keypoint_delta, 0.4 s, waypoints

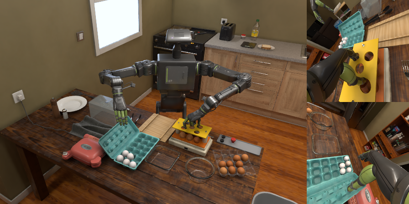R -178 854 1223, 1 100 0, 29 0 -96, 96, tips 15 -12 123, 21 106 124, 4 106 125, -13 107 122, -28 104 102. L 264 988 1314, -2 100 -3, 100 3 8, 69, tips 15 -5 124, 23 -90 126, 6 -90 125, -10 -43 56, -22 -42 50. Base. Camera 1910, 0 52 86, 100 -1 0

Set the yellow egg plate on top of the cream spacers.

R500500501 L500509500486499499516500502t500479499i501507500m499513498r500500500l500500500 B500500500
